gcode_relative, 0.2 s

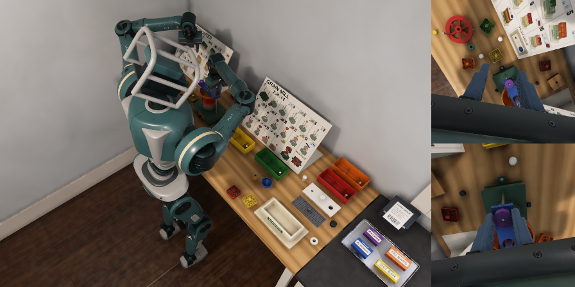R 427 162 207, 0 0 -100, -100 -6 0, 26. L 427 356 363, 19 24 -95, 78 -62 0, 43. Base. Camera -333 -783 1371, 38 47 -79, 78 -63 0

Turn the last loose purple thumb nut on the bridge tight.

T1 G91 G1 X0.0 Y0.0 Z0.0 A0.0 B0.0 C10.7 S36.4
